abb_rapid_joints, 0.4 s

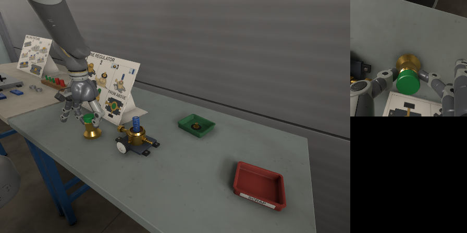R joints 66 28 69 129 -51 55 -68, 457 -44 71, 0 0 -100, 16 99 0, 38, tips 0 -32 176, 30 102 174, 0 29 178, -30 96 176. Torso joints 752. Base. Camera -55 -491 441, 86 16 -49, 21 -98 5
MoveAbsJ [66.4,28.1,68.9,128.6,-51.5,54.7,-68.1], vmax, fine, tool0;
g_MoveTo 37.7;
Set_thumb [0.0,-32.2,175.6];
Set_index [30.3,102.3,173.9];
Set_middle [0.0,28.8,177.6];
Set_ring [-30.3,96.1,176.1];
Set_torso [752.1];
Set_base [0.0,0.0,0.0];

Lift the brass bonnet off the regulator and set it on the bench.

MoveAbsJ [69.2,26.1,71.9,127.8,-48.9,56.9,-70.4], vmax, fine, tool0;
g_MoveTo 49.6;
Set_thumb [0.0,-38.6,175.6];
Set_index [30.3,112.0,167.3];
Set_middle [0.0,35.3,177.8];
Set_ring [-30.3,108.6,169.1];
Set_base [0.1,0.0,0.0];
